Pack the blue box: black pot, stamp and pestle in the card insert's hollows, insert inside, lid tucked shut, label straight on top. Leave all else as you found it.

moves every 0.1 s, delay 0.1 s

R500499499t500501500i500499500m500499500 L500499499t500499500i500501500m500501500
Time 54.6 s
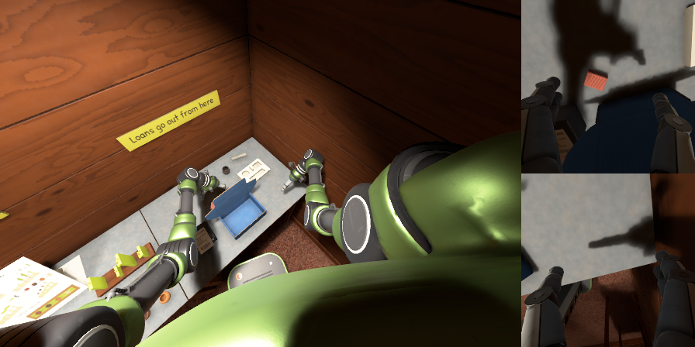C559 R549732370498600503587500550126t500425646i512574647m488574647e552652295 L436725352501600501595499532126t500575645i512426647m488426647e436650263 E480559

R501496496503501502500t500509500i500491500m500491500 L498494497503502500500t500491500i500509500m500509500
R504490491509503504500t500512500i500488500m500488500 L495485495507505501500t500488500i500512500m500512500
R507482483516505507500t500511500i500489500m500489500 L491473492512509502500t500489500i500511500m500511500
R510475476523506510500t500510499i500490499m500490499 L489463489516512503500t500489500i500511500m500511500
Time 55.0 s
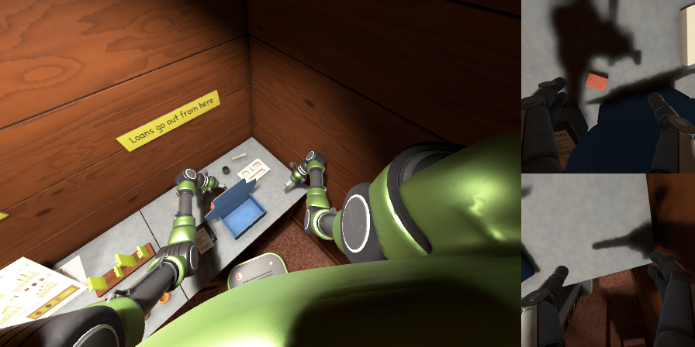C559 R550731368495599509588500548112t500434646i512564647m488564647e552653290 L435722351500600506596498528113t500566646i512436647m488436647e436651260 E480559

R512470472527507513500t500511500i500489500m500489500 L487456487519515504500t500489500i500511500m500511500
R513468471529508513500t500511500i500489500m500489500 L486454486520516504500t500489500i500511500m500511500
R511470474527508512500t500512500i500488500m500488500 L486458489518515504500t500489500i500511500m500511500
R509476479523507511500t500511500i500489500m500489500 L488466491515512503500t500489500i500511500m500511500
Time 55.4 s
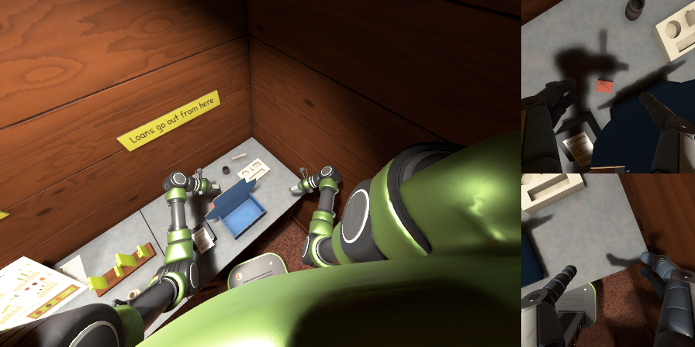C559 R553720360483590541592499540088t500447646i512552647m488552647e548657268 L431707349499596529600498510088t500553646i512448647m488448647e437655249 E480559

R506484486516505508500t500501500i500499500m500499500 L491477495511508502500t500489500i500511500m500511500
R504492493t500508500i500494500m500494500 Lt500489500i500511500m500511500
R501497498503501501500t500504500i500496500m500496500 L499496499t500489500i500512500m500512500
R501499499t500508499i500494499m500494499 Lt500488500i500512500m500512500
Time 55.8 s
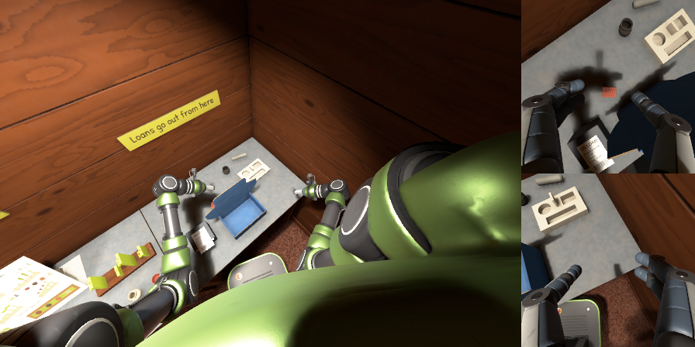C559 R556714356479579557594500534073t500455646i512545647m488545647e542657256 L428699347500591541600500500063t500541646i512460647m488460647e438656243 E480559

Rt500517497i500486498m500486498 Lt500488500i500512500m500512500
Rt500505500i500496500m500496500 Lt500495499i500504499m500504499
Rt500496500i500502500m500502500 Lt500487497i500510498m500510498
Rt500491501i500506501m500506501 Lt500495499i500503499m500503499
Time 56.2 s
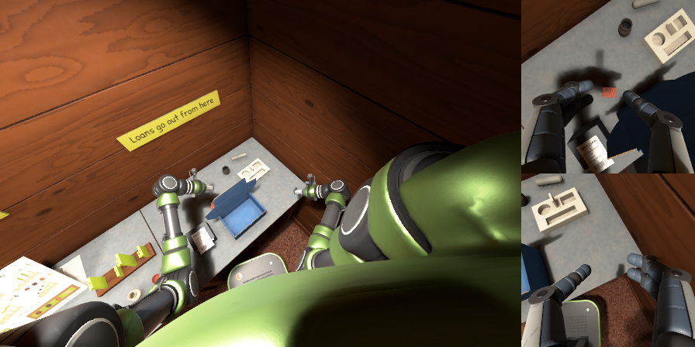C559 R556714356479579558594500534052t500466645i512535646m488535646e542657255 L428699347500591541600500500041t500529646i512471647m488471647e438656242 E480559

R500499498 L500499498t500488497i500509498m500509498
Lt500503501i500499501m500499501
hold
hold
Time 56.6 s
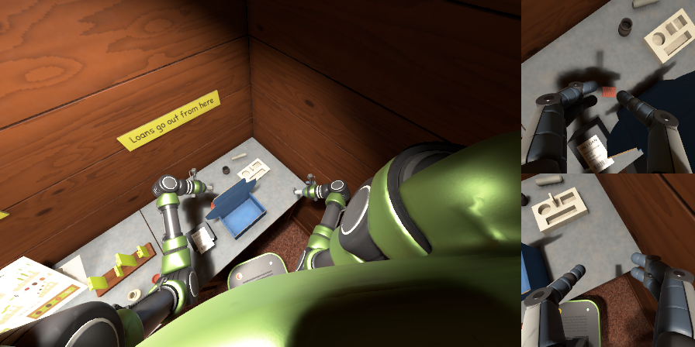C559 R556714356479579558594500534065t500458645i512540647m488540647e542657255 L428699347500591541600500500028t500522644i512477646m488477646e438656242 E480559

B499501501
R500499499 B495506507
B488516518
B480527530
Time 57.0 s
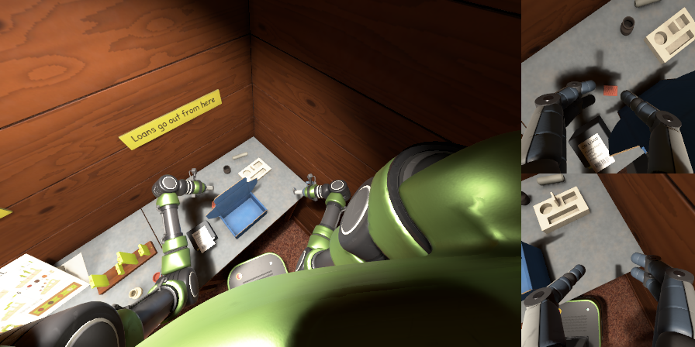C560 R555715355479579557594501534065t500458645i512540647m488540647e541657254 L427699346500591540600500500035t500526645i512474647m488474647e437656242 E480559

B472535541
B466542549
L497498495 B462546553
B461548555
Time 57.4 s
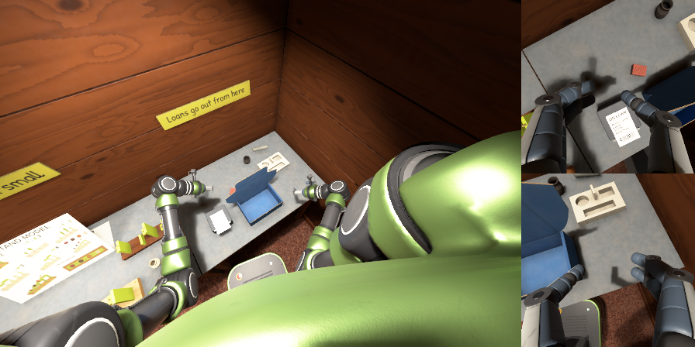C559 R555714354479579558594500534065t500458645i512540647m488540647e544657255 L428699345500591541600500500035t500527645i512474647m488474647e440656245 E480559

B462546555
B465542551
B469537544
B476530535
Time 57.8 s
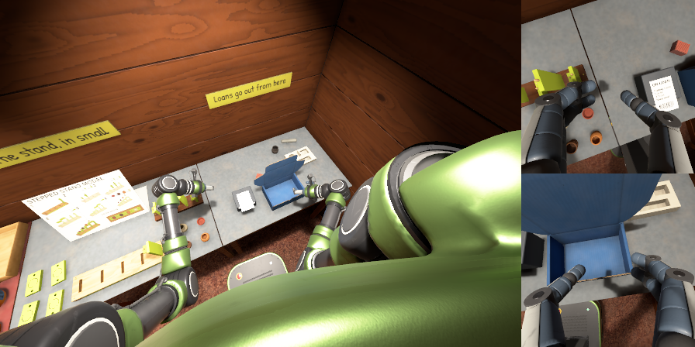C559 R556714356479579558594500534065t500458645i512540647m488540647e545657258 L429699347500591541600499500035t500527645i512474647m488474647e441656247 E480559

B484521525
B492511513
hold
hold
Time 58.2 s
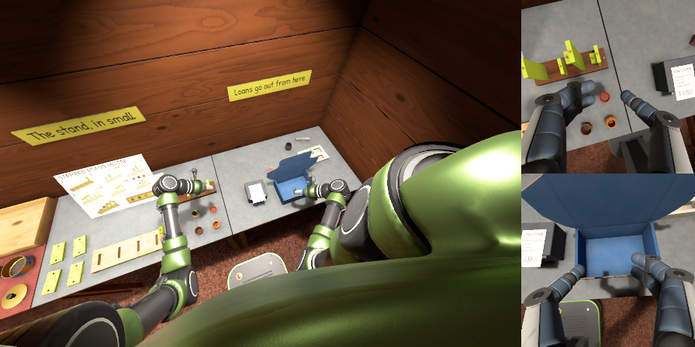C559 R557714357479579558594500534065t500458645i512540647m488540647e544657258 L429699348500591541600499500035t500527645i512474647m488474647e439656245 E480559

hold
hold
hold
hold
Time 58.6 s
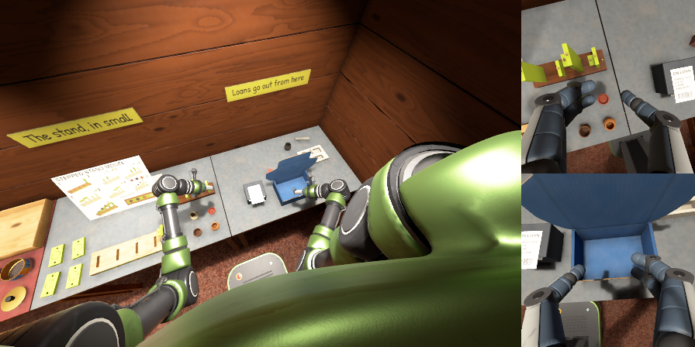C559 R555714355479579558594500534065t500458645i512540647m488540647e541657254 L427699346500591540600500500035t500527645i512474647m488474647e437656241 E480559

hold
hold
hold
hold
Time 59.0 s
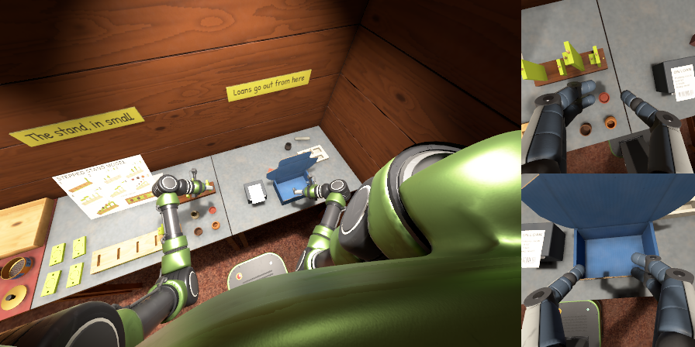C559 R556714356479579558594500534065t500458645i512540647m488540647e542657256 L428699347500591541600500500035t500527645i512474647m488474647e438656243 E480559

hold
hold
hold
Re500503500 Le500503501
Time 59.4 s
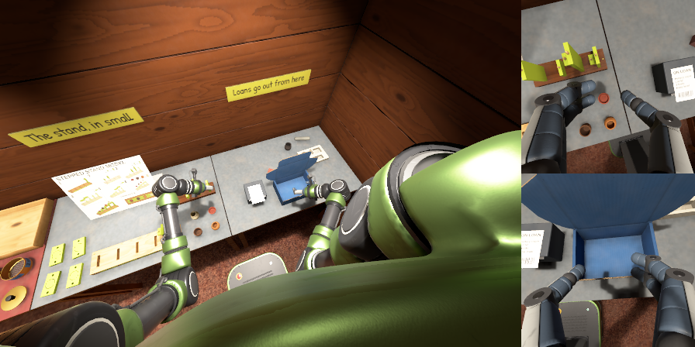C559 R556714356479579558594500534065t500458645i512540647m488540647e541657255 L428699347500591541600500500035t500527645i512474647m488474647e438656242 E480559

R500499499e500507499 L500499499e499507502
Re500512499 Le499511502
Re499515499 L500498500e499515503
R500498499e499518499 Le499518503
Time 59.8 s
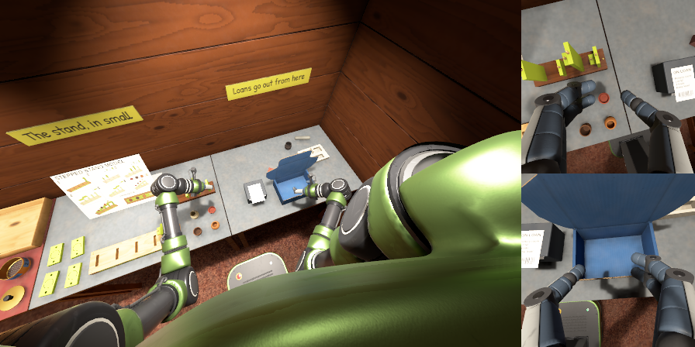C559 R556711356479579558594500534065t500458645i512540647m488540647e541656255 L428696347500591541600500500035t500527645i512474647m488474647e438655243 E480559

Re499521499 Le499520504
Re500523499 Le498522505
Re500524500 Le498523505
Re500525500 Le498523506
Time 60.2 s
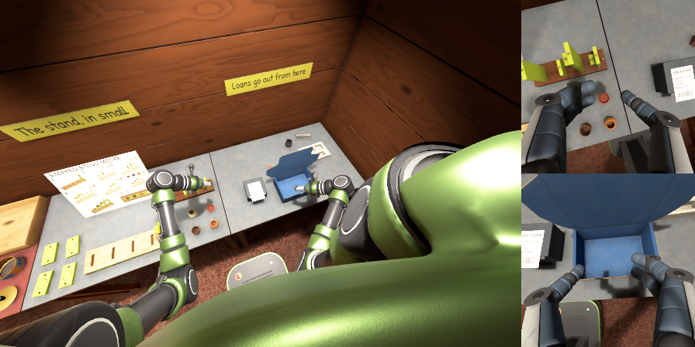C559 R556703356479579558594500534065t500458645i512540647m488540647e541656255 L428688347500591541600500500035t500527645i512474647m488474647e437655244 E480559

Re501525501 Le498523506
Re501525501 Le498523507
Re501523502 Le498521507
R500500499e501521502 Le498519507
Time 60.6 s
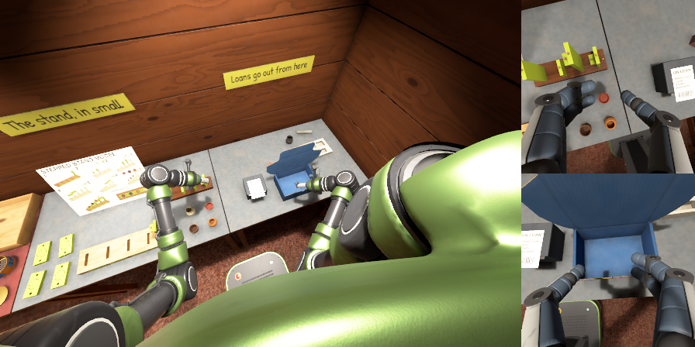C559 R556695356479579558594500534065t500458645i512540647m488540647e541656255 L428679347500591541600500500035t500527645i512474647m488474647e437654246 E480559

Re501518502 L500500499e498517506
Re501516502 Le498514505
hold
R500500499e501508502 Le499507503
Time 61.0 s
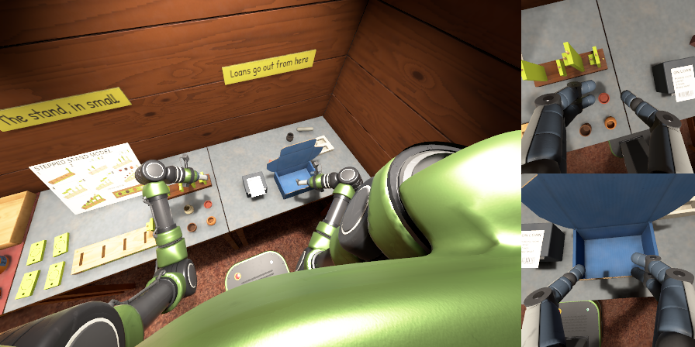C559 R556688356479579558594500534065t500458645i512540647m488540647e541656255 L428673347500591541600500500035t500527645i512474647m488474647e436654248 E480559

hold
hold
hold
hold
R487495501502495499500t500497500i500504500m500504500
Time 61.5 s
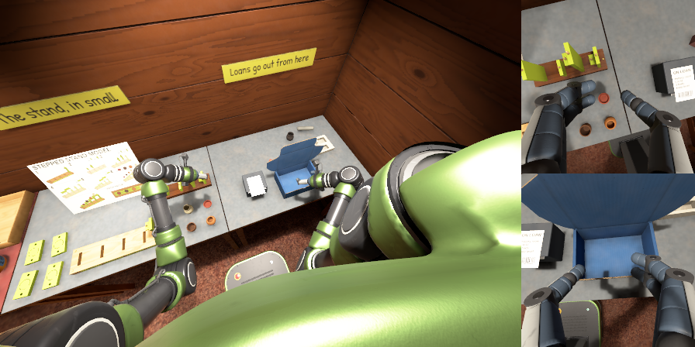C559 R556687356479579558594500534065t500458645i512540647m488540647e542657255 L428672347500591541600500500035t500527645i512474647m488474647e436655249 E480559

R473490504504490498500
R458485507507484497500t500497500i500503500m500503500
R448482509509481497500
R442480510510479497500
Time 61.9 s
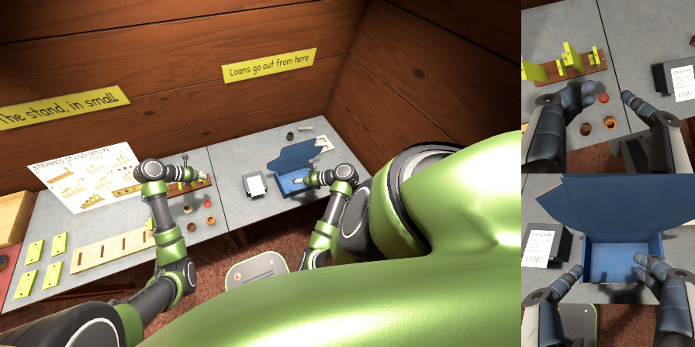C559 R547684357475577558590497544071t500456645i512544647m488544647e542657255 L428672347500591541600500500035t500527645i512474647m488474647e436655249 E480559

R440480511511478496500
R439482512511477494500
R439485514512476491500
R440491520512474490500
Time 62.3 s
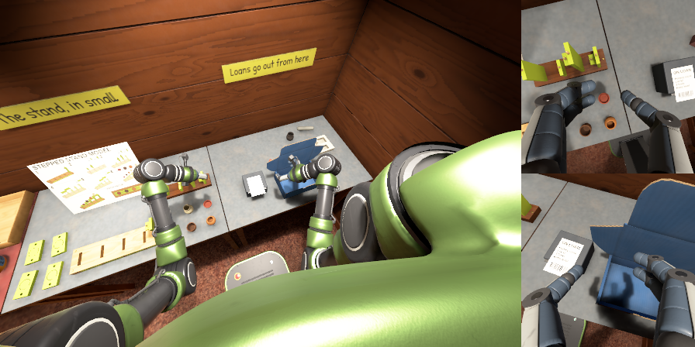C559 R526677362463571560575485565071t500455645i512544647m488544647e546657258 L428672347500591541600500500035t500527645i512474647m488474647e436655249 E480559

R443498526511472489500
R450509534509470490500
R457519540508470490500
R464527544507472489500
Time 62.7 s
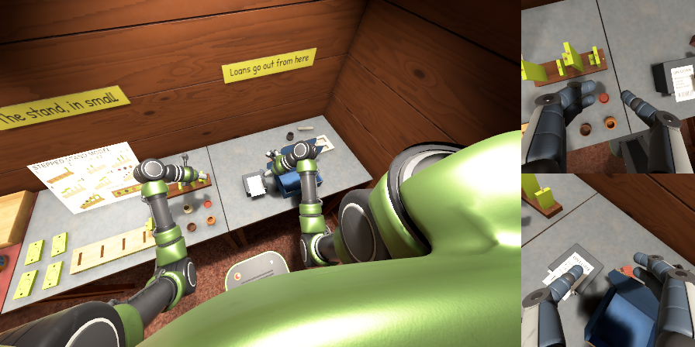C559 R505676371453569555546466582071t500455645i512544647m488544647e546657273 L428672347500591541600500500035t500527645i512474647m488474647e436655249 E480559

R468531545506473486500
R473534544505473483500
R478534542503472481500
R487532535501471479500
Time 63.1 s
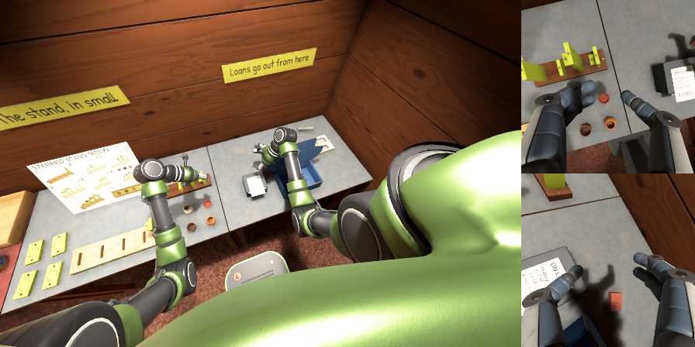C559 R493688387447574542509455589071t500455645i512544647m488544647e541652295 L428672347500591541600500500035t500527645i512474647m488474647e436655248 E480559

R494529527500470479500
R502525518499469479500
R508520511498469480500
R512514506497469480500
